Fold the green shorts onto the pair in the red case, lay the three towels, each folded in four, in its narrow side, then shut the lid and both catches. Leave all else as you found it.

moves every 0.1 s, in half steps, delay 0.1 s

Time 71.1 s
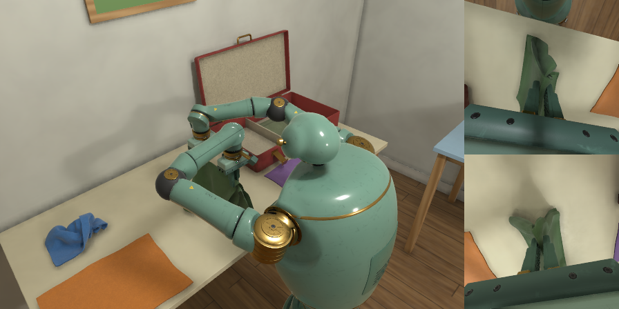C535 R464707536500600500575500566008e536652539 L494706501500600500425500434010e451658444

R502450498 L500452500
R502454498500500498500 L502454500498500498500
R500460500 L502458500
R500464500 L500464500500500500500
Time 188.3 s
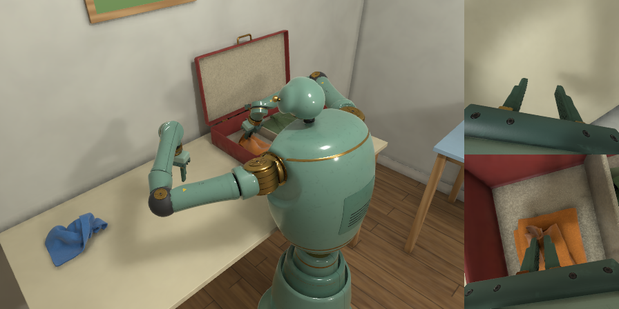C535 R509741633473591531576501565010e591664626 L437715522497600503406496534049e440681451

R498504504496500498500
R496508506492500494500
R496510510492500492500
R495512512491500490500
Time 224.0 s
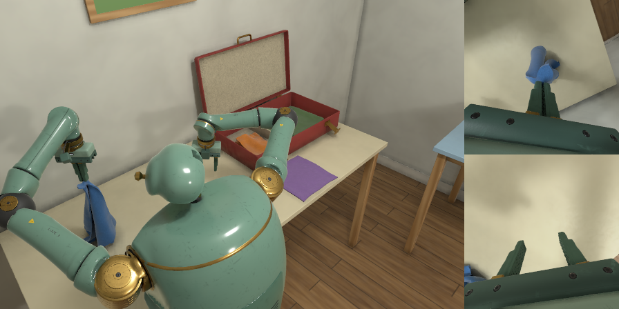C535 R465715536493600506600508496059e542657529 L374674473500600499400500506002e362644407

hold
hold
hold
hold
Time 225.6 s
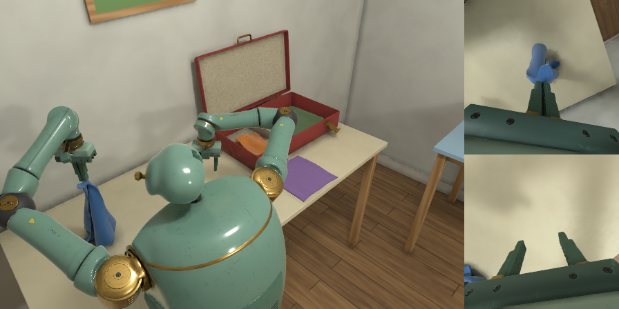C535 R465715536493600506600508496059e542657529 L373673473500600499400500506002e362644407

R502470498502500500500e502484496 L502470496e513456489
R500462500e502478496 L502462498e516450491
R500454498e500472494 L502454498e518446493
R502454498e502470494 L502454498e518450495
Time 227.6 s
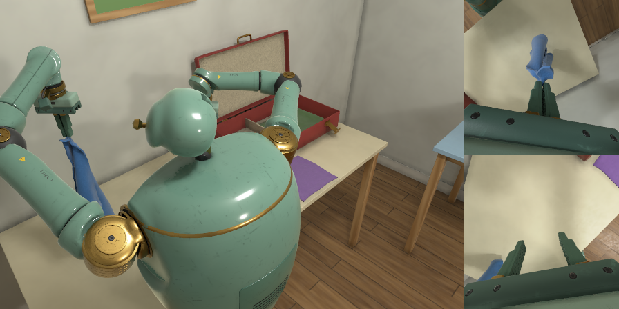C535 R465672536493599507600508496059e542622524 L374630473499600500400499506002e376596403

R500460500e500466496 L500460500e508462502
R500462500e500466496 L500460500e508462500
R500464500e500468496 L500464500e506464500
R500464500e500468498 L500464500e506464500
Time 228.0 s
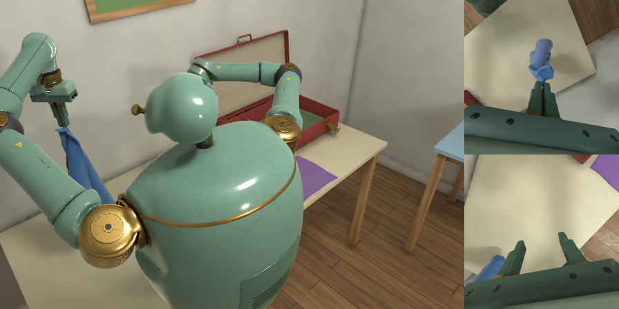C535 R465663536492599507600508496059e541614523 L374621473499600500400499506002e378588404

R500464500e500468498 L500464500e506462502
R500470500e500472498 L500470500e502468500
R500478500e500478498 L500478500e500474500
R500488500 L500488500500500498500e500484500
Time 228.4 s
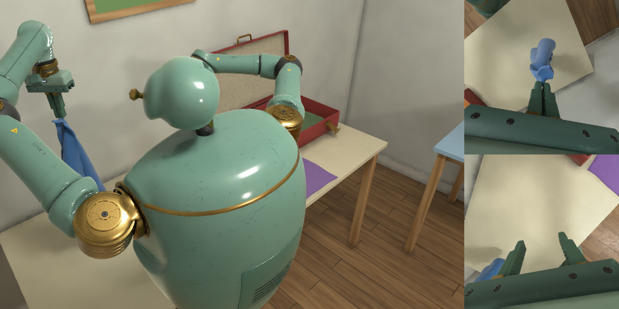C535 R465656536492599507600508496059e541608523 L374614473499600500400499506002e379580404

Le500496502
hold
hold
hold
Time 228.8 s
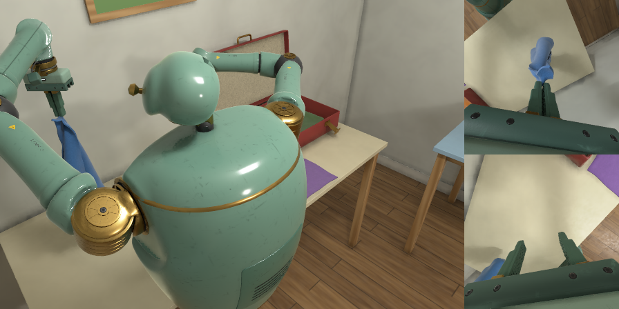C535 R465656536493599507600508496059e541606523 L373614473500600500400500506002e378579404

hold
hold
hold
hold
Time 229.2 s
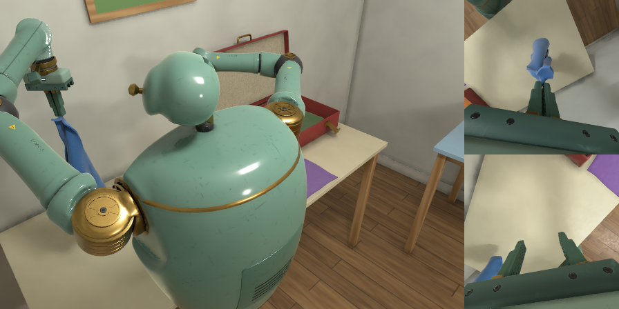C535 R465655536492599507600508496059e541606523 L374614473500600500400500506002e378578404

hold
hold
B500499500
B499495500
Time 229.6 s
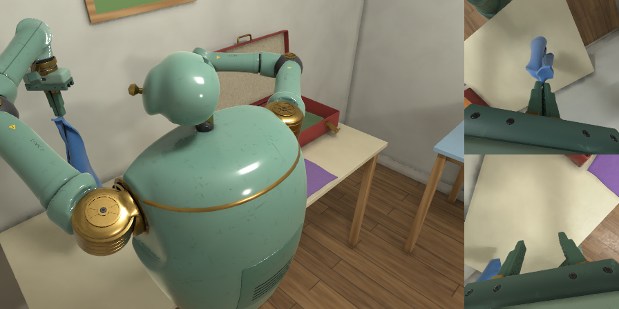C535 R465655536492599507600508496059e541606523 L374614473500600500400500506002e379578404

B497491500
B496486500
B495481500
B493476500
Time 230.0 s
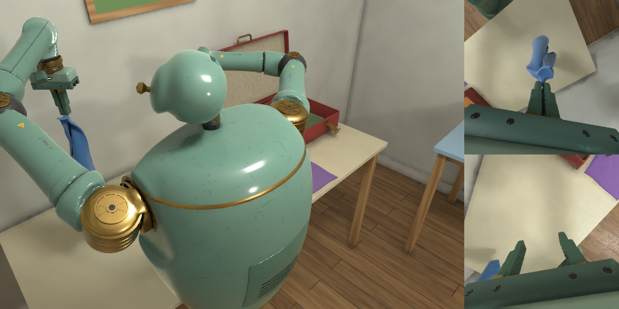C535 R469655538493599507600508496059e545606524 L378614475500600500400500506002e382578406

B492472500
B492469500
B491466500
B490462500
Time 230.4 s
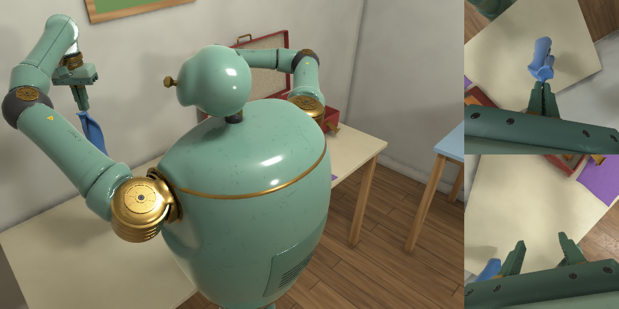C535 R481655544492599507600508496059e556606530 L390614481500600500400500506002e393578411

B489459499
B488457499
B488457500
B488455500
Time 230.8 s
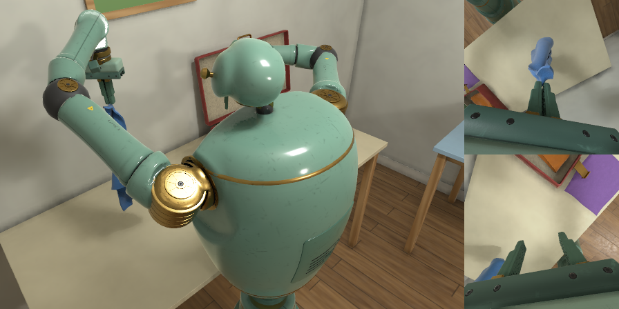C535 R499655553492599507600508496059e573606538 L407614490500600500400500506002e410578420

B487454500
B487454500
B488454500
B488456500
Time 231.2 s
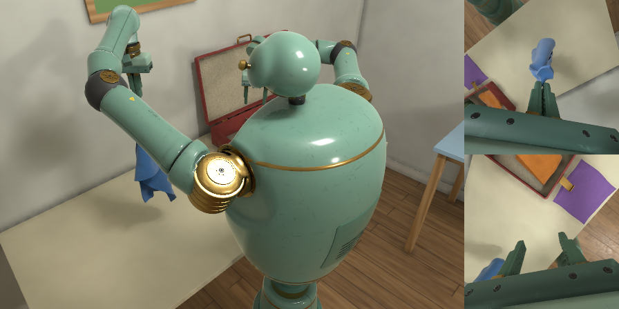C535 R518655562492599507600508496059e591606548 L426614500500600500400500506002e429578429

B488457499
B489459499
B489461500
B490464500
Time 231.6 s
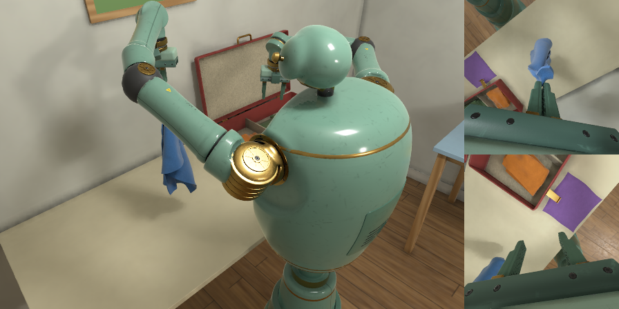C535 R535655571492599507600508496059e609606557 L444614509500600500400500506002e446578438

B491467500
B492471500
B493475500
B494479500
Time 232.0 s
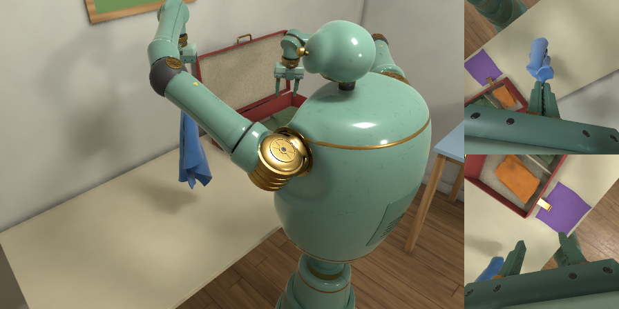C535 R548655577492599507600508496059e623606563 L457614515500600500400500506002e460578445

B496484500
B497488500
B498493500
hold
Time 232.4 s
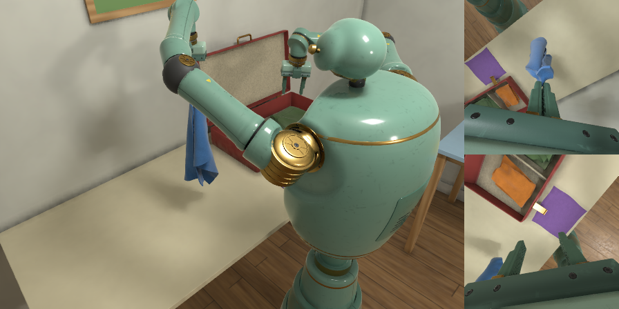C535 R555655581492599507600508496059e630606567 L463614518500600500400500506002e467578448

hold
hold
hold
hold
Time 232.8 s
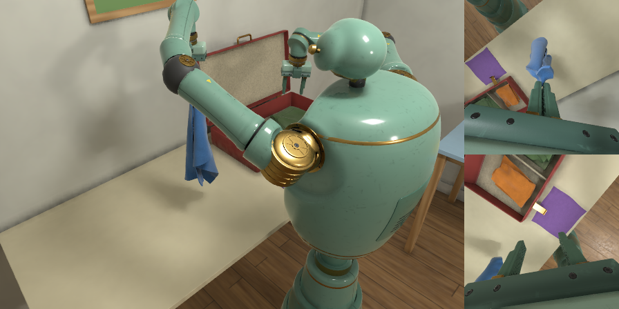C535 R555655580493599507600508496059e631606567 L463614518500600500400500506002e468578449

hold
hold
hold
hold
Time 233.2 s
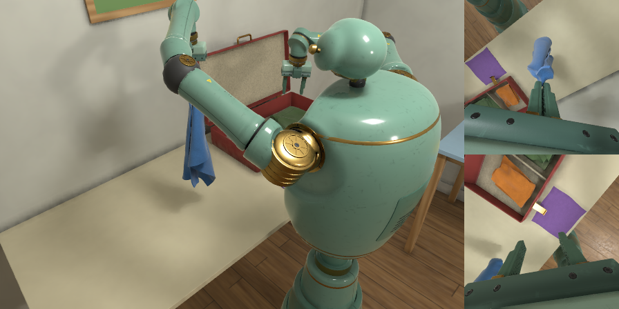C535 R555655580492599507600508496059e631606567 L463614518500600500400500506002e468578449

hold
hold
hold
hold
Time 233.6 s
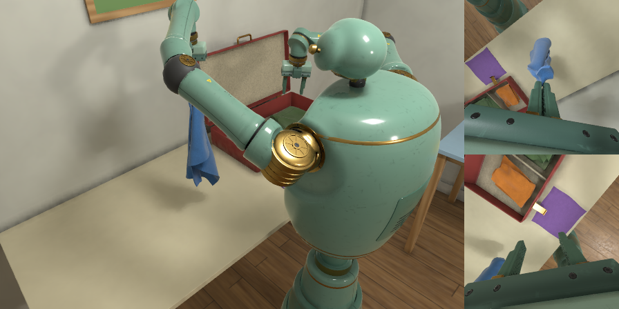C535 R555655581492599507600508496059e631606567 L463614518500600500400500506002e468578449

hold
hold
hold
hold
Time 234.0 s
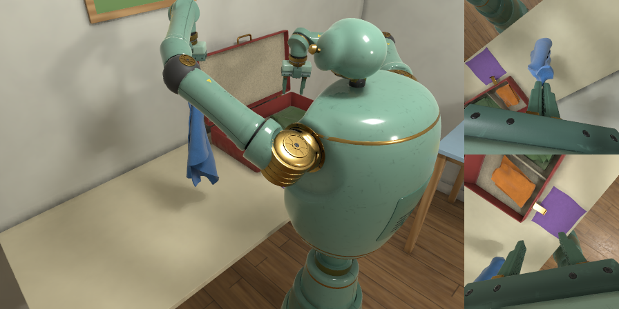C535 R555655581492599507600508496059e631606567 L463614518500600500400500506002e468578449

hold
hold
hold
hold
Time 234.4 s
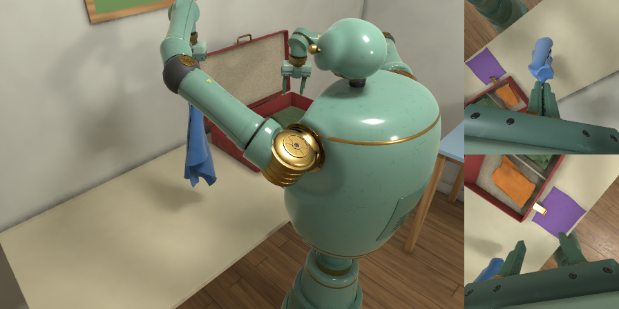C535 R555655581492599507600508496059e631606567 L463614518500600500400500506002e468578449

hold
hold
hold
hold
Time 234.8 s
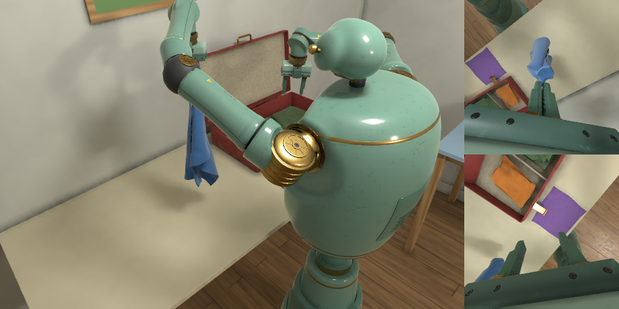C535 R555655581492599507600508496059e631606567 L463614518500600500400500506002e468578449

hold
hold
hold
hold
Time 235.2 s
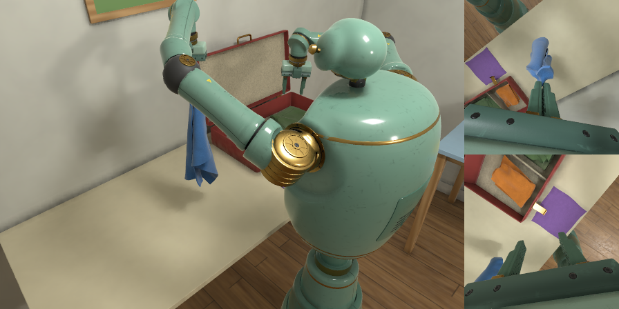C535 R555655581492599507600508496059e631606567 L463614518500600500400500506002e468578449

hold
hold
hold
hold
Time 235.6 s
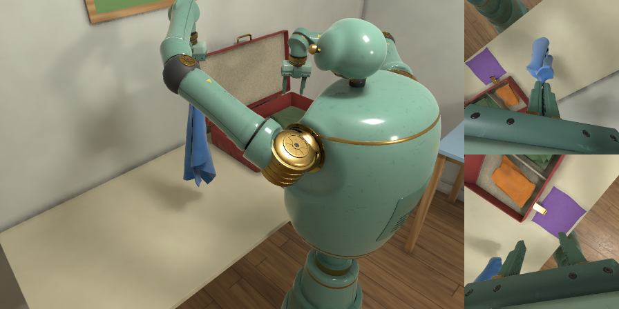C535 R555655581492599507600508496059e631606567 L463614518500600500400500506002e468578449

hold
hold
hold
hold
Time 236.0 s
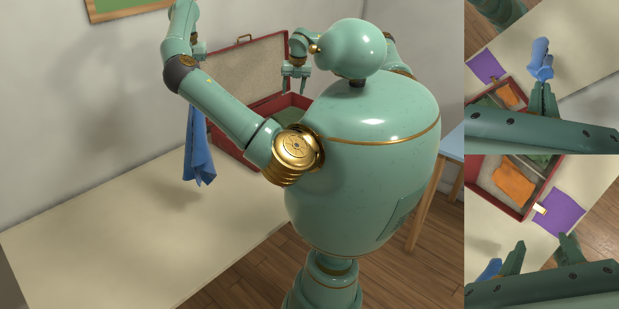C535 R555655581492599507600508496059e631606567 L463614518500600500400500506002e468578449

hold
hold
hold
hold
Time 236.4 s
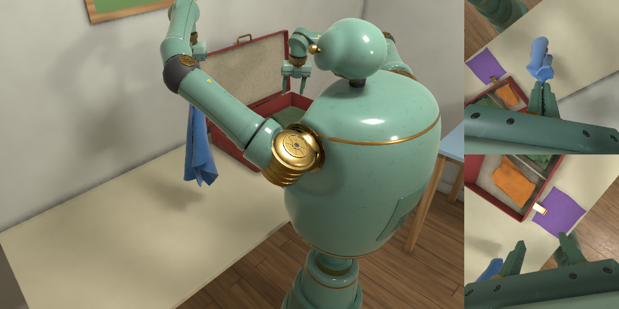C535 R555655581492599507600508496059e631606567 L463614518500600500400500506002e468578449

hold
hold
hold
hold
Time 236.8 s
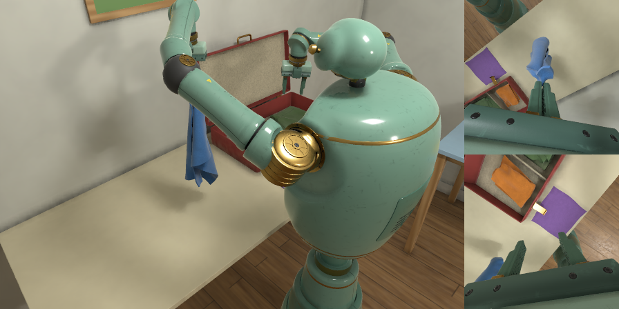C535 R555655581492599507600508496059e631606567 L463614518500600500400500506002e468578449

hold
hold
hold
hold
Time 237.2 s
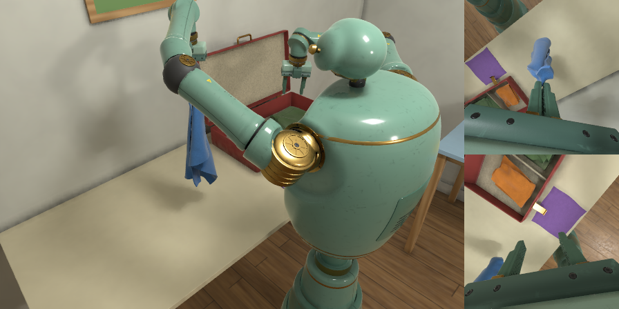C535 R555655581492599507600508496059e631606567 L463614518500600500400500506002e468578449

hold
hold
hold
hold
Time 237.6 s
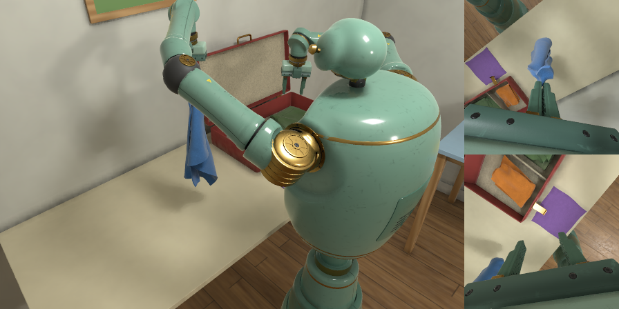C535 R555655581492599507600508496059e631606567 L463614518500600500400500506002e468578449

hold
hold
hold
hold
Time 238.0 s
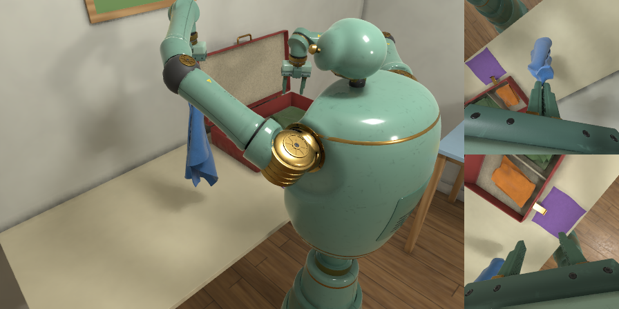C535 R555655581492599507600508496059e631606567 L463614518500600500400500506002e468578449

hold
hold
hold
hold
hold
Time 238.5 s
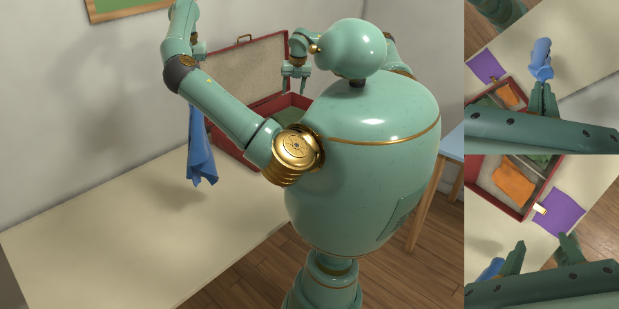C535 R555655581492599507600508496059e631606567 L463614518500600500400500506002e468578449

hold
hold
hold
hold
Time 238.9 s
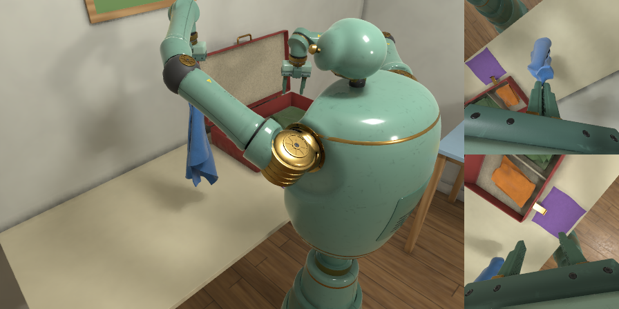C535 R555655581492599507600508496059e631606567 L463614518500600500400500506002e468578449

hold
hold
hold
hold
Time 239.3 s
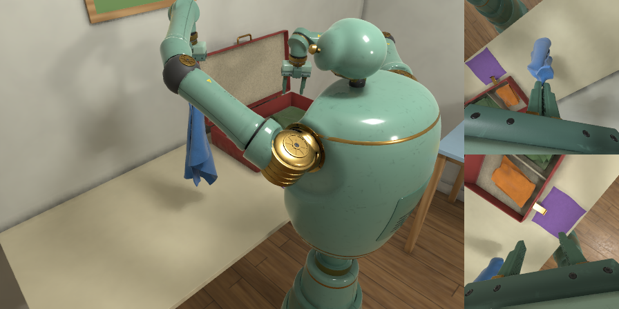C535 R555655581492599507600508496059e631606567 L463614518500600500400500506002e468578449

hold
hold
hold
hold
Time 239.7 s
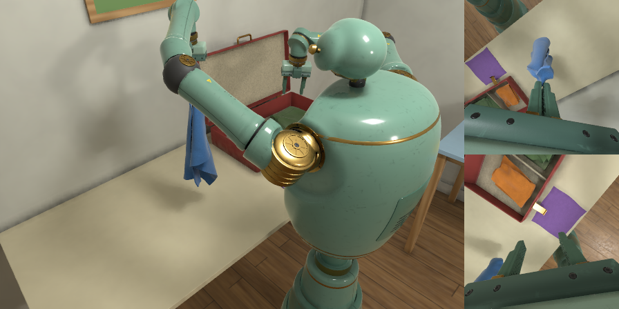C535 R555655581492599507600508496059e631606567 L463614518500600500400500506002e468578449

hold
hold
hold
hold
R500500500500496502500 L502498498500506500500
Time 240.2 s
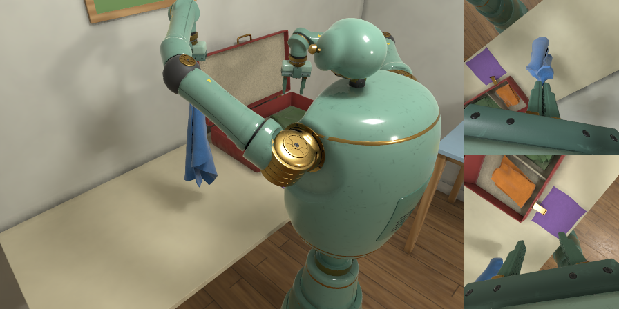C535 R555655581492599507600508496059e631606567 L463614518500600500400500506002e468578449

R498502500498492502500 L502498498500514500500
R498504498498490502500 L502500498500516500500
R498504498498490504500 L502500498500516500500
R498504498498490504500 L502498498500518500500
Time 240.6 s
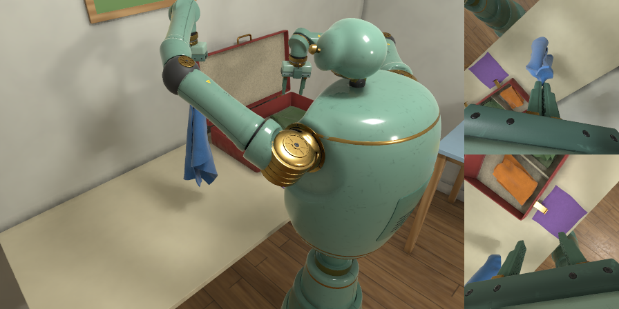C535 R554656580490599505599510503059e631607567 L463614518500600500402500517002e467579449

R498502498498488504503 L502498498500520500500
R498502500498488504500 L502498498500520500500
R496504500500488504500 L502498498500520500500
R496504498498488504500 L502498498500522500500
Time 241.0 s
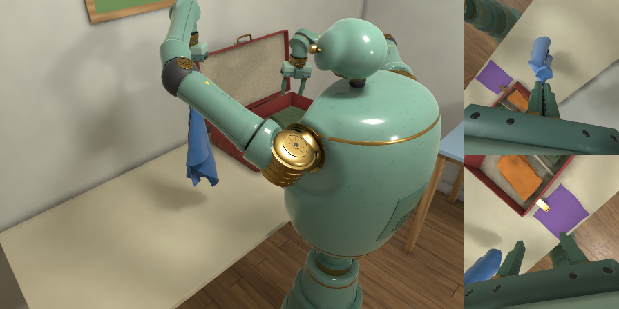C535 R553657580487599503599512511062e632607567 L464613518500600500405500530002e467580449

R496504496498486504500 L502498498500524500500
R496506498498486504500 L504498498498524500500
R496506496498486504500 L504500498498524500500
R496506496498484504500 L504500498500526500500
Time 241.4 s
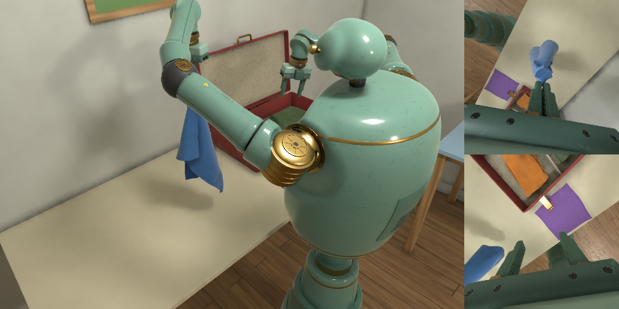C535 R552658580484599500597515521062e632608567 L464613517500600500412500547002e466581449

R494506498498484506503 L502498498500526500500
R494504496496484506500 L502498498500526500500
R494506496496484504500 L504498498500528500500
R494506496498484504500 L504498496500528500500
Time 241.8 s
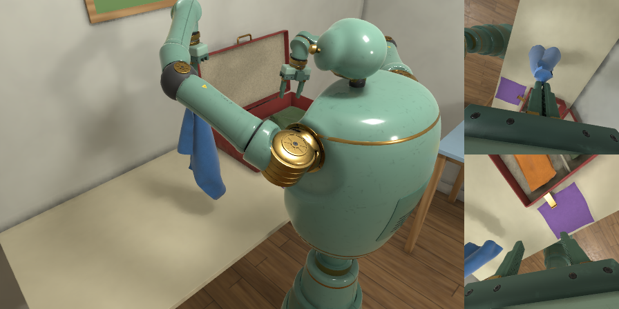C535 R551660579481598494592520534065e633610567 L465613517500600500425500566002e465583449

R494506494498482506500 L504498498500528500500
R494506494498482506500 L504498498500530500500
R492508496496482506503 L504498498500532500500
R492508494496480506500 L504498496500532500500
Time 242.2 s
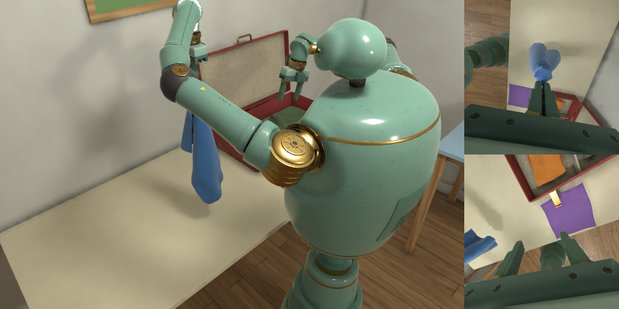C535 R550661578478597490587524544065e633611567 L466613517500600500439500580002e465584449

R492508494498480506500 L504498496500532500500e498500498
R492508494498482506500 L504498498498532500500
R494508492496480506500 L504498498498534500500e502498498
R494508492496480506500 L504500498500534500500
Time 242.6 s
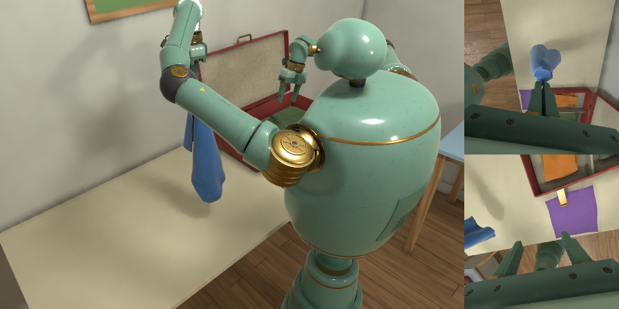C535 R548663577476596484578529556068e632612567 L466613516500600500461500592002e465585449

R492508492498480506500 L504498496500532500500
R490508492498480508500 L502498496500534498500e500494498
R493510490498480508500 L504498498500536498500
R493510490502482510500 L506498498500534500500
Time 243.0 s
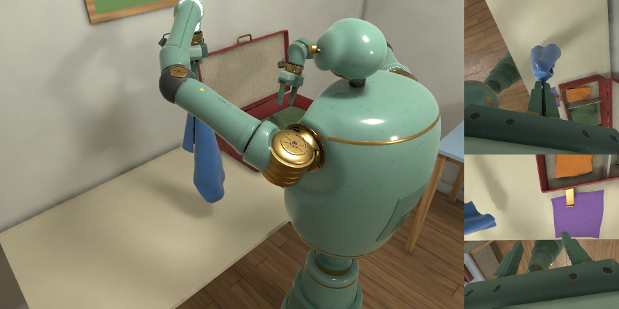C535 R546665575474594478566534567068e631614568 L467613516500600500487500599002e464584449

R493508490505484514500 L506498498500534500500e500496496
R493510490505484516500 L504498496500536500500
R491510488505484516500 L504496496500536500500
R489510487505484516500 L504498496500536500500e500494496
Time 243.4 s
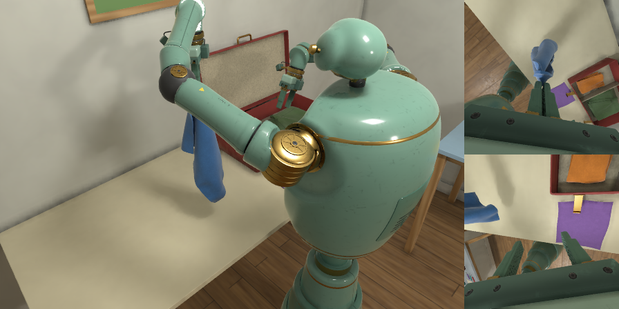C535 R544668572467592477553538576068e632616567 L468612515500600500514500599002e464584448

R491510488505484516500 L504498498500536500500
R491512488505484516500 L504496498500536500500
R489512485503484516500 L504498496500538500500e500494498
R489510487503486516500 L502500496500534500500
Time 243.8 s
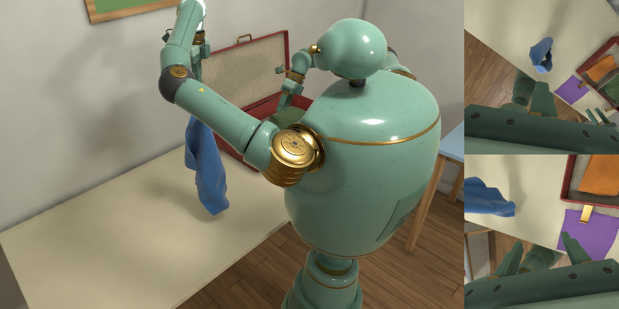C535 R542670570459588476538540583068e635619566 L469612515500600500541500591000e464584448

R492504492503492510500 L502498498500520500500
hold
hold
L500500500500500500500
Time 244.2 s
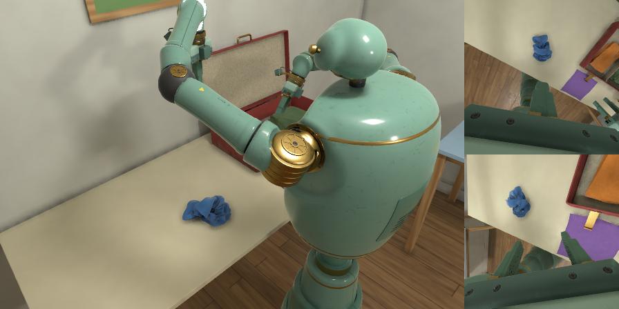C535 R541671568455586475532541586068e636620566 L469612515500600500553500585000e464584448

hold
hold
hold
hold
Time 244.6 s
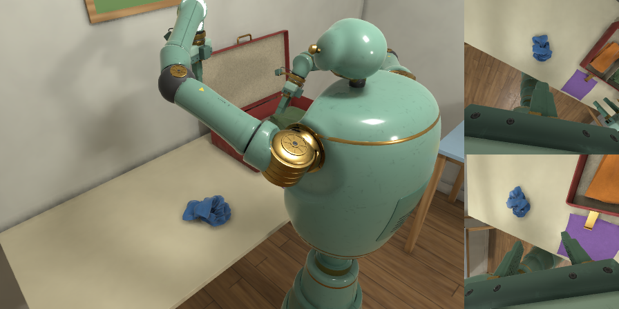C535 R541671568455586475532541585068e636620566 L469612515500600500553500585000e464584448

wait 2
L500516498500494500510
L498536496500486500509
L496548494500482500500
L498552494500482500505
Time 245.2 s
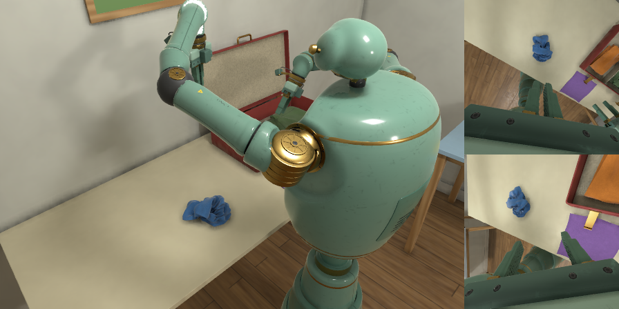C535 R541671568455586475532541585068e636620566 L469616515500600500548500588008e463586447

L498560494500480500500
L498564494500478500507
L496570492500474500500
L496574492500474500507
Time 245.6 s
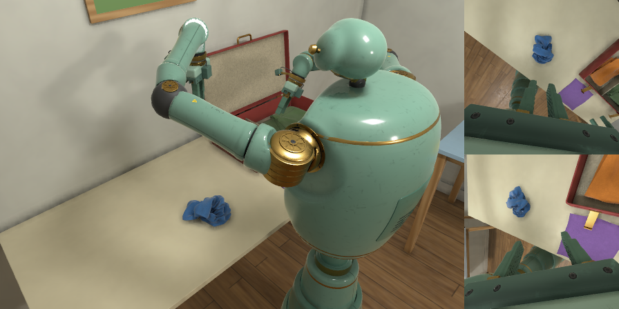C535 R541671568455586475532541585068e636620566 L468629513500600500534500594020e458593445

L494578492500472500500
L496582492502470500507
L496586492502470500500
L497586490500470500507
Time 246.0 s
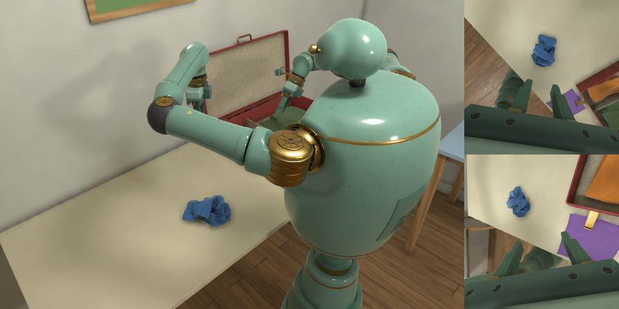C535 R541671568455586475532541585068e636620566 L467647512500600500512500599034e455603442

L495588490500468500500
L496588492500468500508
L496590492500470500500
L496586492502470500506
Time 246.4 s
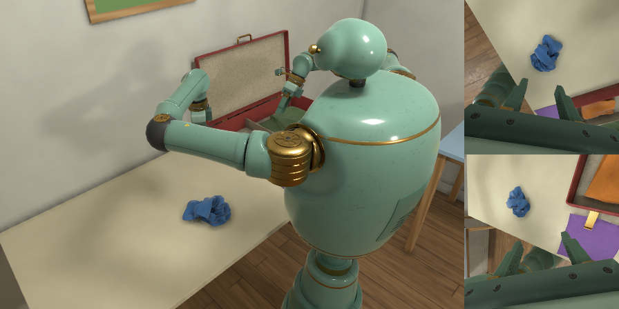C535 R541671568455586475532541585068e636620566 L466669510500600500485500599049e453616439

L497584490502470500500
L497584490500470500507
L496578492500472500500
L496576492500474500505
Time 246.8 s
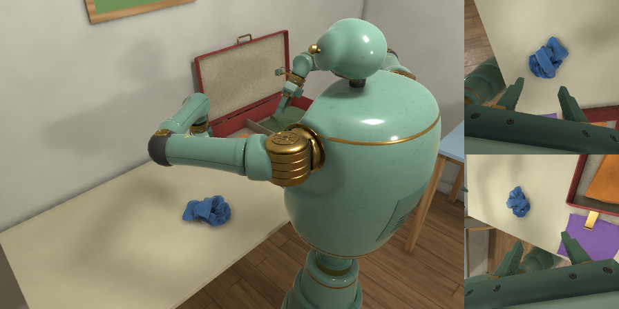C535 R541671568455586475532541585068e636620566 L465686508500600500465500594062e453624438

L496570494502476502500
L496568494502476502505
L498560494502478500500
L498552494500480500503
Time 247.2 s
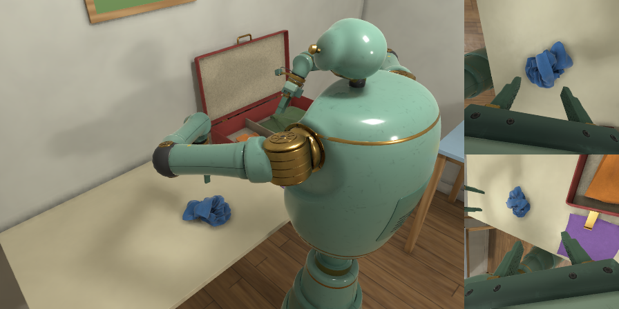C535 R541671568455586475532541585068e636620566 L464702507500600500447500585072e455632437

L498548494500482500500
L498540496500486500500
L500522496
L500506498502498500500
